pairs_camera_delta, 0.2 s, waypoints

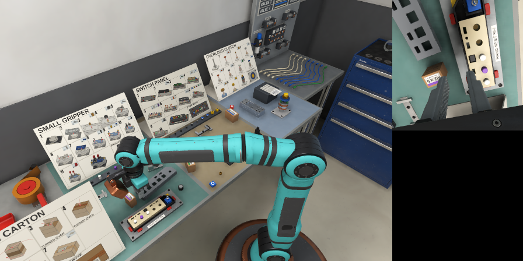R -223 239 1005, -2 75 66, 64 51 -57, 26. Base. Camera 975, 0 -74 -67

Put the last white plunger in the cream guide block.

position x=-42 y=-44 z=+22 rotation rx=-0.5 ry=-2.3 rz=-1.4
